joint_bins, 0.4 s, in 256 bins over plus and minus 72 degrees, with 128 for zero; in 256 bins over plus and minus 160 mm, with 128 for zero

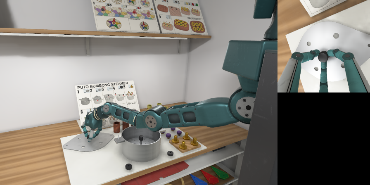R joints -51 60 32 20 -35 151, 513 574 39, 20 28 -94, -34 -88 -33, 26, tips 0 -22 152, 18 10 152, -19 11 152. Torso joints 584. Base. Camera -419 351 573, 96 -4 -28, -4 -100 2

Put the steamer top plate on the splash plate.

128 128 128 127 128 129 18 128 129 128 128 128 128 128 128 128 128 128 128 128
